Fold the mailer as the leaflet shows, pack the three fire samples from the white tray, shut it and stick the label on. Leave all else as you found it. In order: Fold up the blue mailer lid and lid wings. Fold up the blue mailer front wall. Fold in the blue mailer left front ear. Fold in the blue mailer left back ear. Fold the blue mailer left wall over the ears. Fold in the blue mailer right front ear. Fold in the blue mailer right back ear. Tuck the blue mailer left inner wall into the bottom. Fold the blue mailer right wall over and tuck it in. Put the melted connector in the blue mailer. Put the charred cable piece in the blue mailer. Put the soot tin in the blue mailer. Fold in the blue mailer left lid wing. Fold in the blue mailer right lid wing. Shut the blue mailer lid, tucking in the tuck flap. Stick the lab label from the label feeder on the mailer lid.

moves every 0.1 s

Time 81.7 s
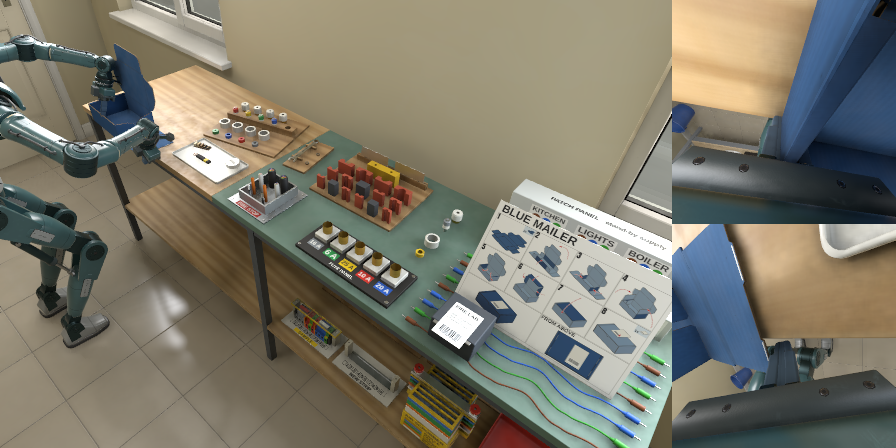C543 R319756614465587535562550439000e316694525 L252749683472592473570500429009e194682697

R494461508500500501500
R490461512501500502500 L497509498
R487463514502500503510
R485468516503500504508
R485473517504500504520
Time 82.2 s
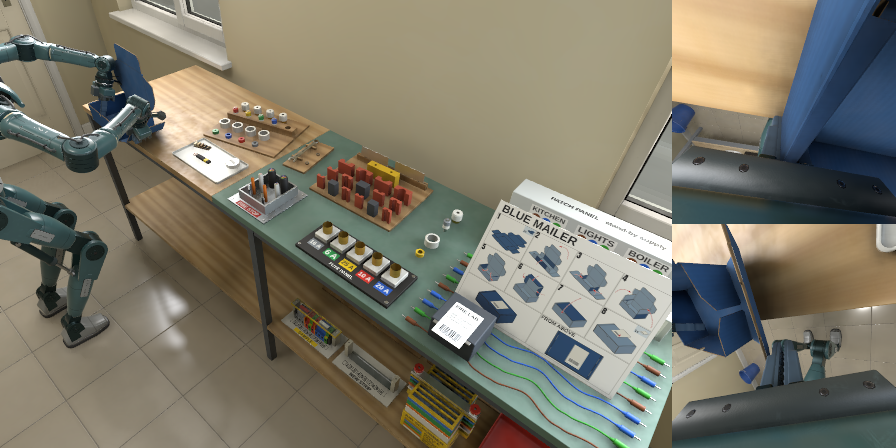C543 R314735620462584538560554440006e317690526 L252749683472592473570500429009e194683698

R488481514504499505500
R491488511504499505526
R493493509504500505500
R493494508505500505522
R493496509505500504500
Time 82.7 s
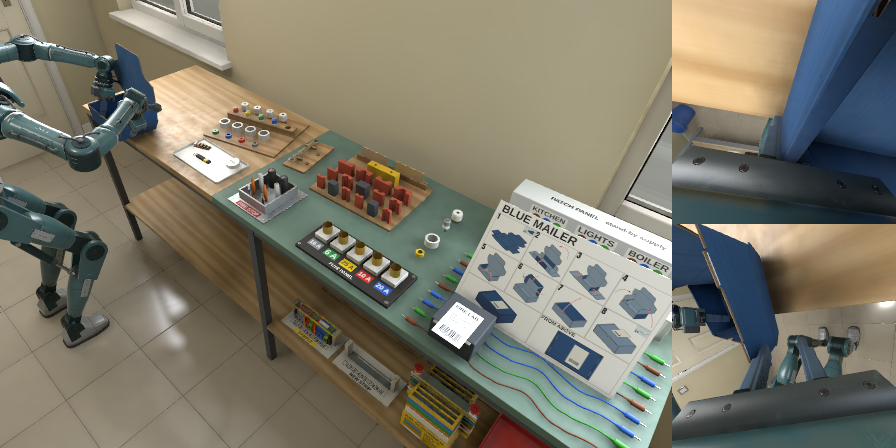C543 R308728625455577544555563445043e318691528 L252749683472592473570500429009e194682698

R493497510504500504519
R492498510503500504500
R491499510503500504519
R490501511503500504500
R491502510503500503500
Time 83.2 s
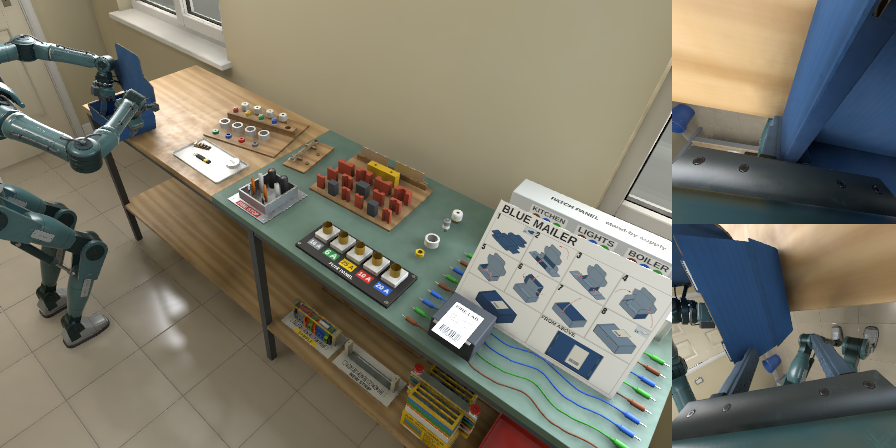C543 R303727630450571549550570450076e318693530 L252749683472592473570500429009e194683698

R495501507502500502500
hold
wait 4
R500500501
R499500501
hold
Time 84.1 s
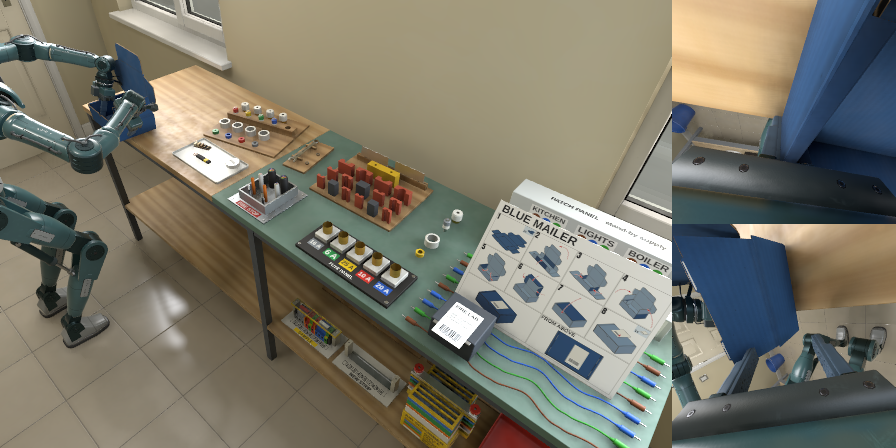C543 R301727631449569551549572451076e317694530 L252749683472592473570500429009e194682697

hold
hold
R493501512502500502500
R484501523504499504497e502508515
R479503527504499504500
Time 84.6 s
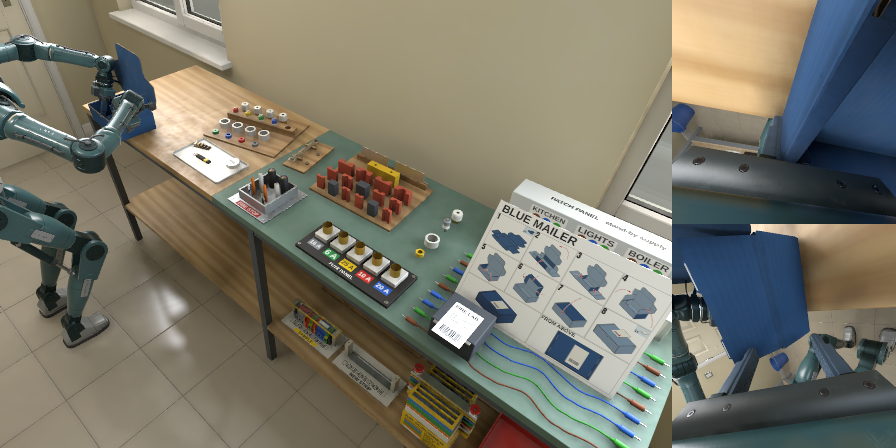C543 R297727637446566553547576454072e318696533 L252749683472592473571501429009e194683697

R479506525
R480510522498500499500
R482512519495500496508
R487515514490498493500
R493518509486496492500
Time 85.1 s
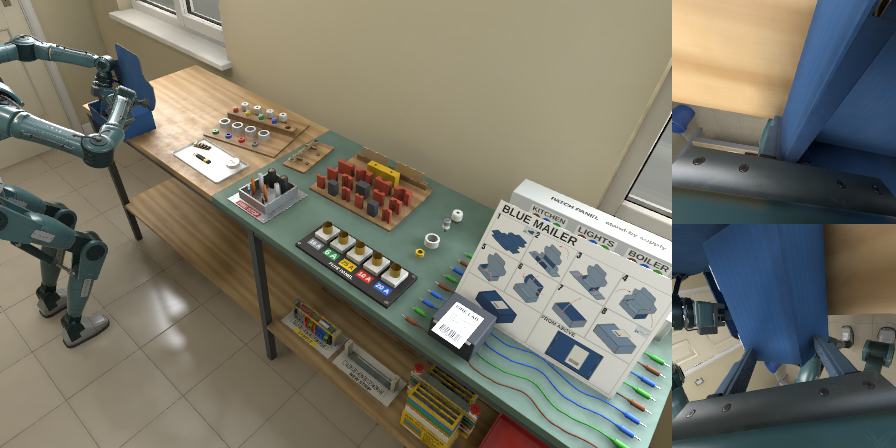C543 R288732646450573546552568449081e318700545 L252749683472592473570501429009e194683698

R498518505483495492497
R499518504483495493488
R499516503483495494500
R499513502483494495489
R500512501483494496500
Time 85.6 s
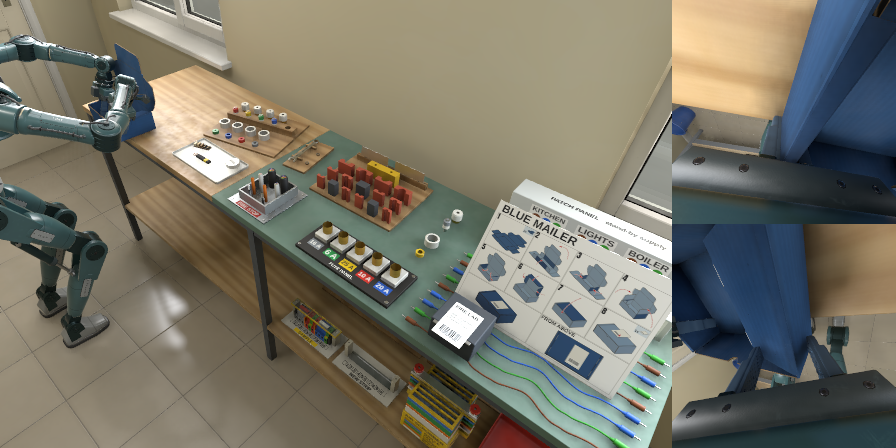C543 R288739646457589514565541436060e319697563 L252749683473593474570501429009e194683698

R500510501483495497490
R501509499482496498490
R502508499482497498490
R504508497482498498490
R504506497483498498490
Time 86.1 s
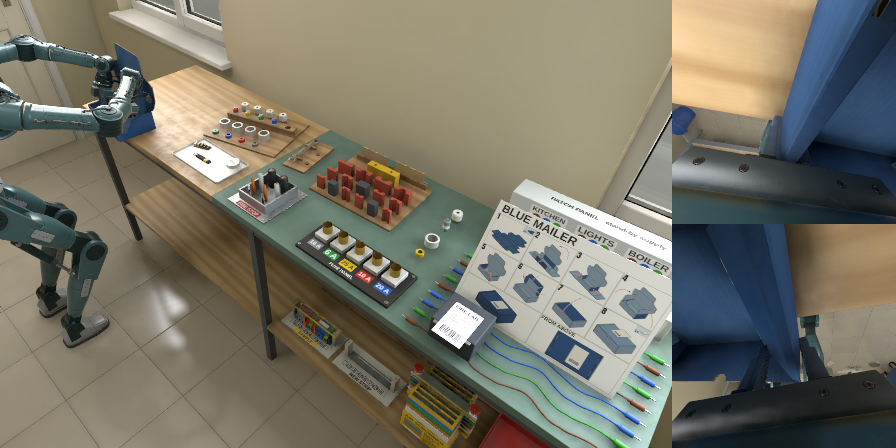C543 R290741645463591481570515430038e316694579 L252749683472593474570501429009e194683698

R505505495485499496490e493493522
R506502495488499494490e496488516
R506502496491500495490e498488510
R504501497495500497490e500490506
R504502496496500497490e501491502
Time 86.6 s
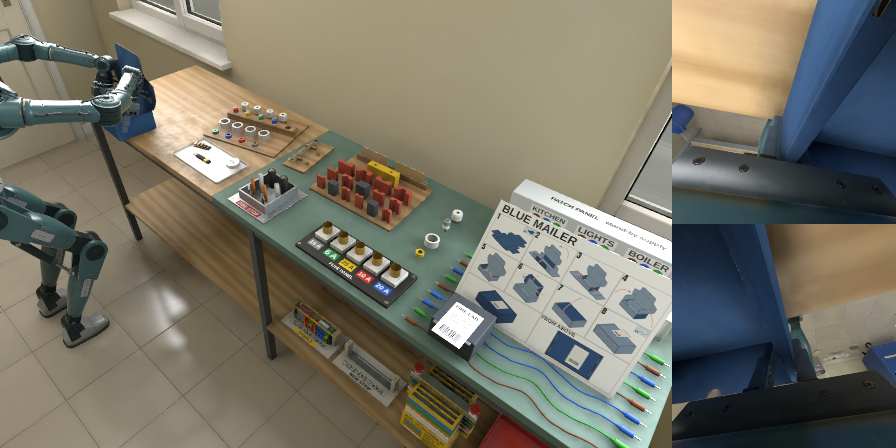C543 R291741643469589468571499430023e314689587 L252749683473592473571500429009e194682698

R504503495496500496490e500494504
R505503495495500496500e499496504
R505503494494500495500
R505503494494499495500
R504503495495499496490
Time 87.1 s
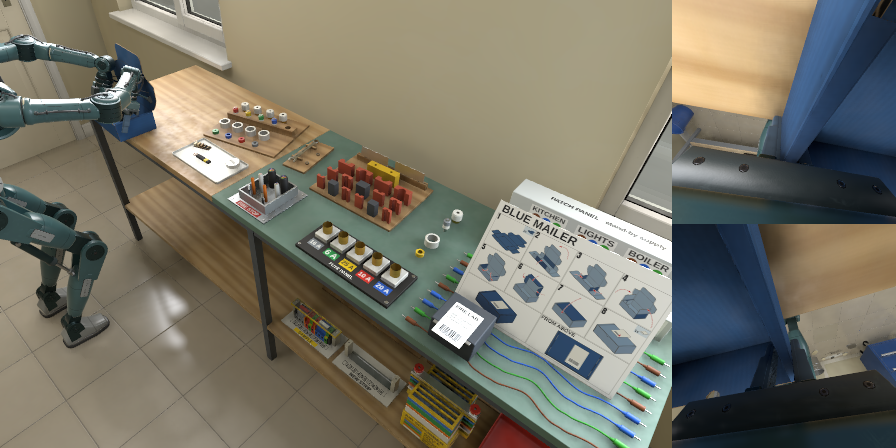C543 R292741643471589465571496429019e314687588 L252749683473592473571500429009e194682698

R503503496496499497490
R502504497496499497491
R502504498496499497492
R501504498497499497493
R500504500498499498495
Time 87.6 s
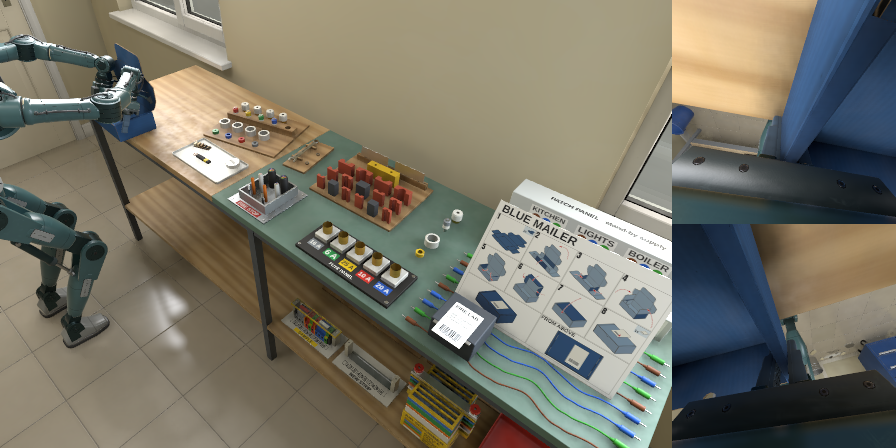C543 R293741642472589464571494429011e314686588 L252749683473593474571500429009e194682698

R500503500498499498495
R500503500498499498495
R500503500497499498507
hold
R500506500499499499500
R500510500502499502507
